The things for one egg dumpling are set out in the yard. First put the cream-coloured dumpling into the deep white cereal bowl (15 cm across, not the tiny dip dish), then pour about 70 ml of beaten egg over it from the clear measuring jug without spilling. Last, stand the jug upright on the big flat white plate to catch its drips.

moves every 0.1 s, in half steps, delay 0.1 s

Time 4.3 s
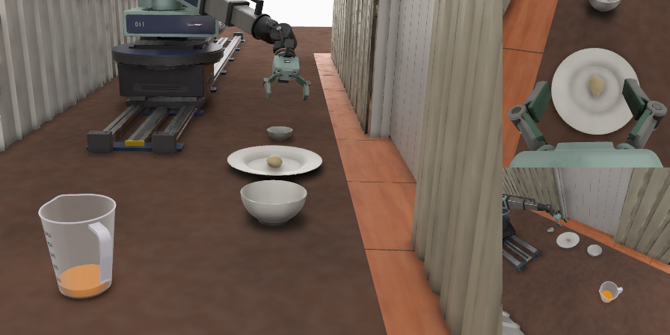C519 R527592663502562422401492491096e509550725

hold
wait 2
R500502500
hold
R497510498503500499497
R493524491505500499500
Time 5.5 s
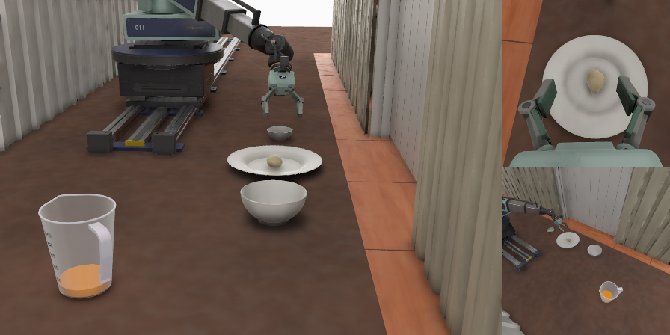C519 R523606658502571430400496493083e506558716

R483562478517502494500
R486548485512502495500
R492526493
hold
hold
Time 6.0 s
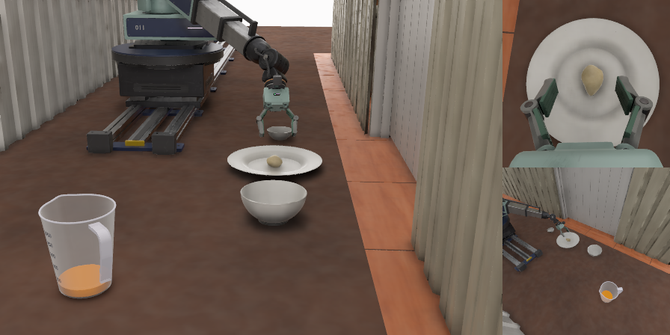C519 R520615655504576436400500494080e504564710

hold
R495520493500500500496
R492538486500500500491
R489556480
R489558480502500501492
R491556481
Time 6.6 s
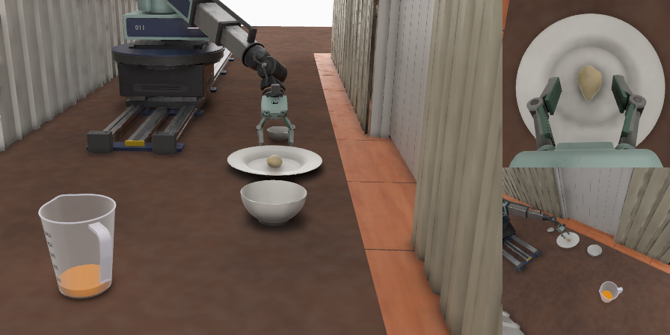C519 R518623652504577436400500494064e503571707

R494552483501500498494
R497546485
R499536486500500500500
R499522490
hold
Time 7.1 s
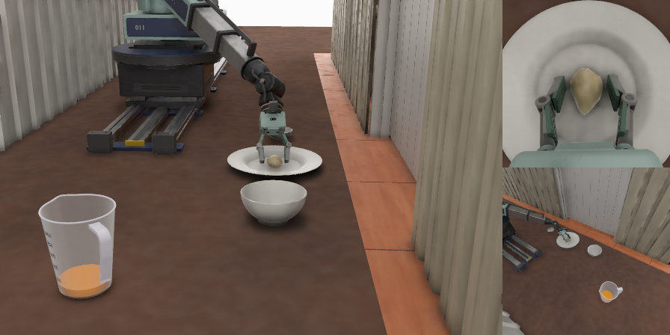C519 R517633648504577436400500494058e502579703

hold
R500502500500500500489
hold
hold
hold
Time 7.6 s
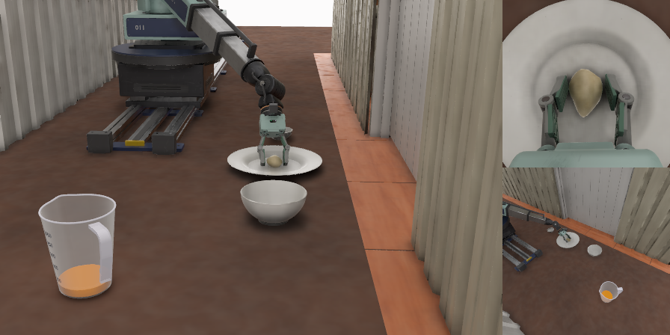C519 R517633648504577436400500494047e502580703

R500498500500500500496
hold
R500500500500500500493
hold
hold
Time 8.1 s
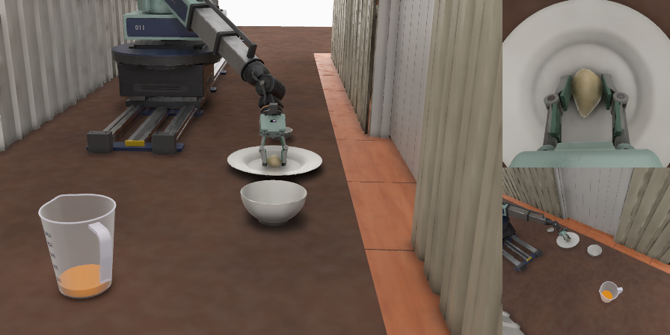C519 R517633648504577436400500494040e502579703

hold
hold
hold
R500474500
R500446500
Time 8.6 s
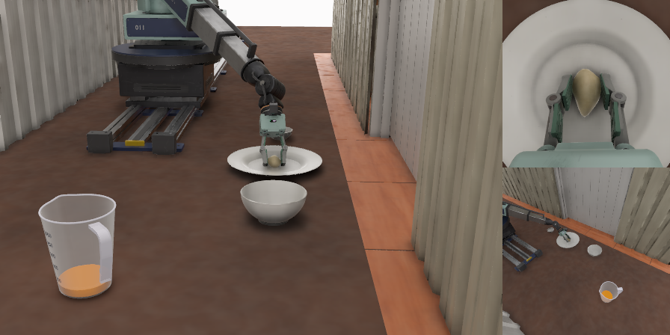C519 R517632648504577436400500494038e502579703

R499410502
R500392507
R502380524503498499500
R506386545504496500500
R511412576507494500500
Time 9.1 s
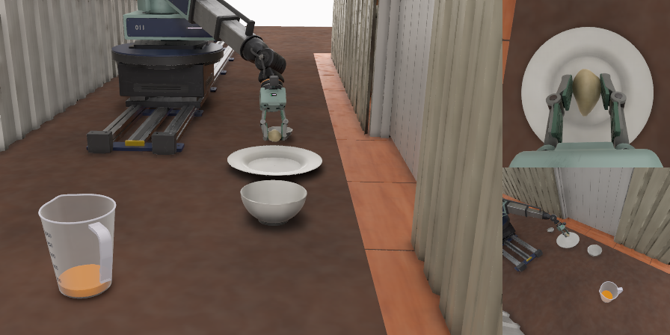C519 R518609652504578437400500493038e501558707

R514444594509494501500
R516482584512494500500
R515506557513496501500
R512514528
hold
